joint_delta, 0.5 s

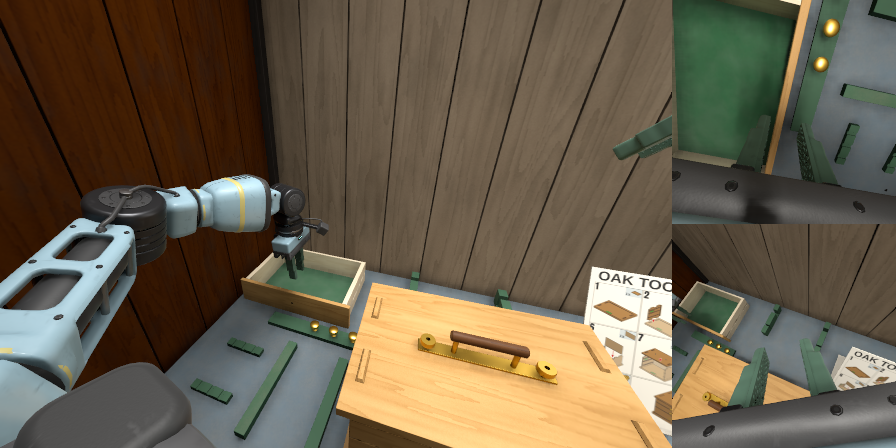R joints 117 12 -48 45 78 -89 -15, 662 -103 533, 46 51 -72, 75 -67 0, 34. L joints 115 52 -115 66 105 -76 -68, 561 456 164, 3 -4 -100, -98 -20 -2, 30. Torso joints 492. Base. Head 33 27. Camera 124 50 606, 75 48 -45, 54 -84 0

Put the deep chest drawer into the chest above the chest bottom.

R498500500499500501499500 L440481495446490528470500 B500500500 E500500
